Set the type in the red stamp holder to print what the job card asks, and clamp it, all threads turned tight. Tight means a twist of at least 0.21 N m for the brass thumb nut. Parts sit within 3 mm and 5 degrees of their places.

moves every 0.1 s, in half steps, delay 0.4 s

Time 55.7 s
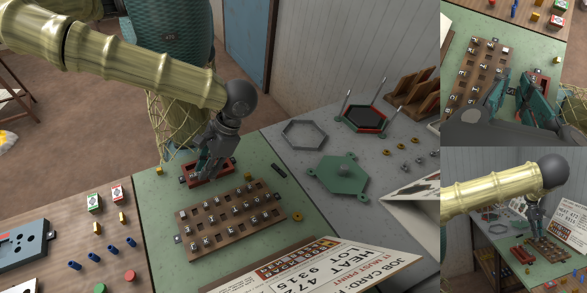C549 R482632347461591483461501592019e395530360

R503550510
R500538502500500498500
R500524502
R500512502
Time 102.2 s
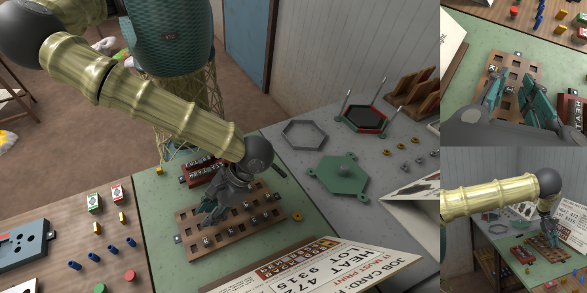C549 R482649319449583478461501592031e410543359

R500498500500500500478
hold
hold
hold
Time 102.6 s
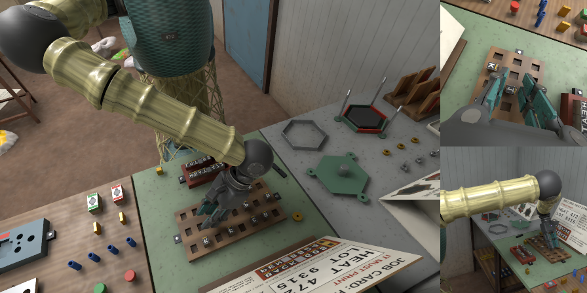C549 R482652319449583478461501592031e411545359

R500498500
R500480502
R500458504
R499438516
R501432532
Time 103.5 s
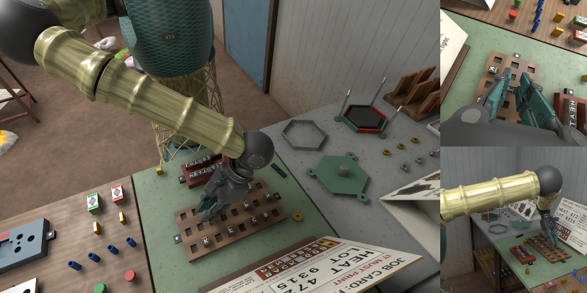C549 R482644321449583477461501592019e409539359

R501500602e504490504
R501502604e508494503
R499502602e510496503
R499502600
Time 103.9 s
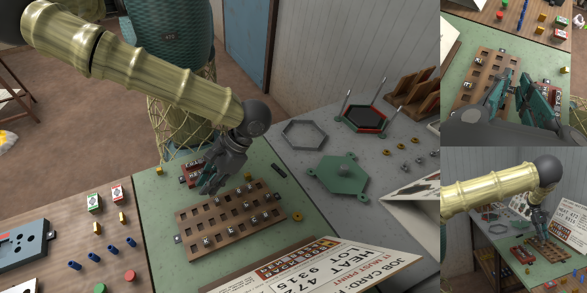C549 R482636338449583477460501592019e407531361

R500510588
R500520570
R502530542
R501536516
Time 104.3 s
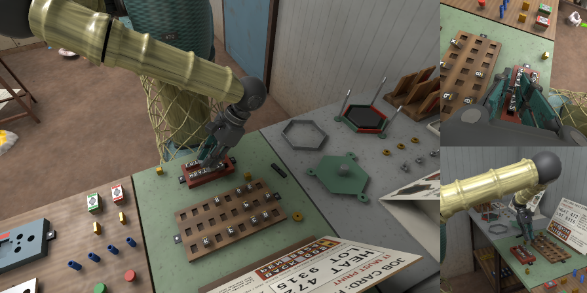C549 R482637360449583477460501592019e408528362

R500532502
R500522500
R500510502
hold
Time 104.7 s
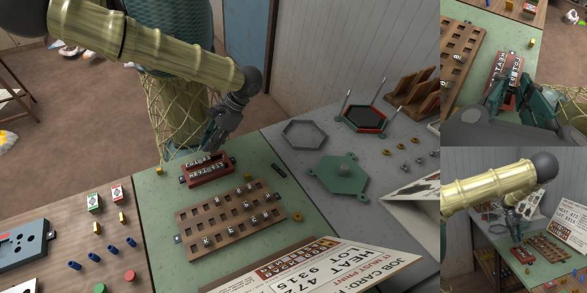C549 R482641375449583477461501592019e413530362

R500500500
hold
hold
hold
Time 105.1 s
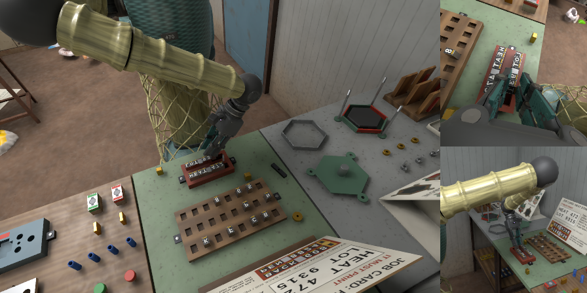C549 R482646376448583478461501592019e414533362

R500508500
R500516500
R498520498
R498520498
R498516498
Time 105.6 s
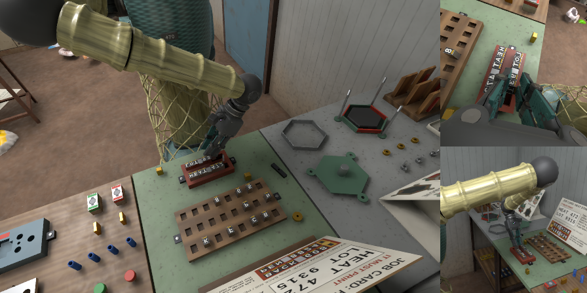C549 R482646376449583478461501592019e414533362

R498510500
hold
hold
R500502500500500500511
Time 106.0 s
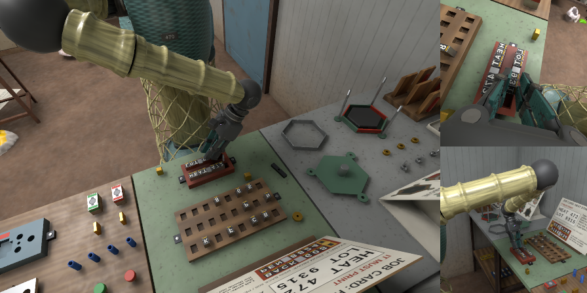C549 R481651375448583478461501592019e415536361

hold
hold
hold
R500496500
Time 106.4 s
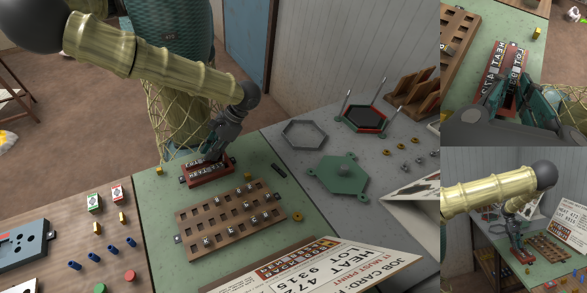C549 R481651375449583477461501592019e415536361

R500476500
R504458496502500498500
R522450478501500494500
R540456454503500492500
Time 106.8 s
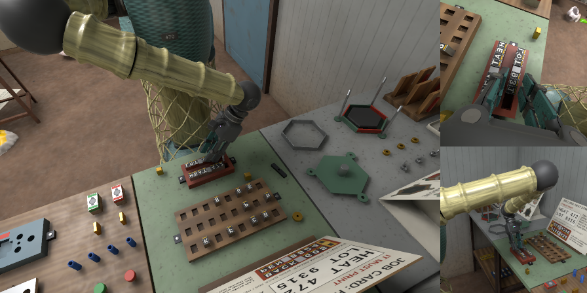C549 R481652375449583477461501592031e415536361

R558474434505500491500e504506500
R570492425503500494500e520524498
R573500423503500492500
R573504423503500492500
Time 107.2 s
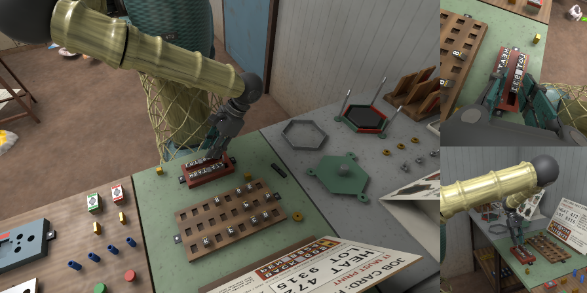C549 R484643372451585478461501592031e413532362

R566514430501500492500
R555526441501498490500
R533528463
R511524487500498496500
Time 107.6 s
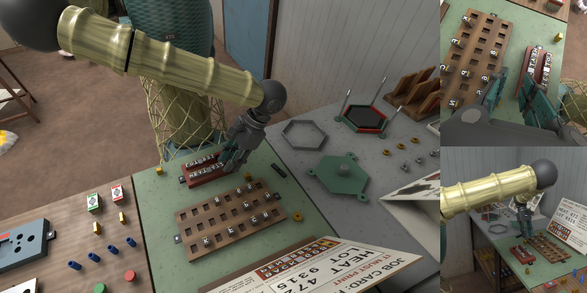C549 R499640355456588482461500592031e416535362

R502512500
hold
hold
hold
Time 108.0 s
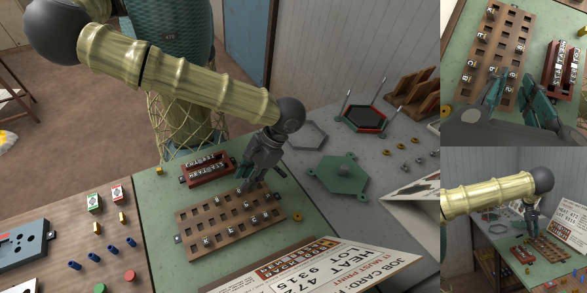C549 R509645344461590484461500592031e423543362

hold
R500514500
R498528500
R498528500
R500518500
